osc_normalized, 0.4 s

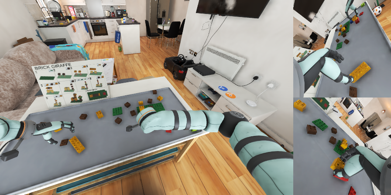R 485 12 78, 0 0 -100, 100 6 0, 29, tips 13 17 104, 18 59 106, 3 59 106. L 394 371 123, 0 -1 -100, -79 61 -1, 56, tips 13 -5 105, 18 -73 105, 4 -73 105. Base. Head 0 31. Camera 188 2 552, 73 0 -68, 0 -100 0

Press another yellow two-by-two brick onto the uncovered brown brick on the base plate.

[0.541, -0.146, 0.095, 0.004, 0.005, 0.168, 0.37, 0.000, 0.000, 0.000, 0.000, 0.007, 0.002, 0.000, 0.000, 0.000, 0.000, 0.000, 0.000, 0.000, 0.000, 0.000, -0.38, 0.000, 0.000, 0.000, 0.000, 0.000, 0.000, 0.000, 0.000, 0.000, 0.000, 0.000, 0.000, 0.000, 0.000]
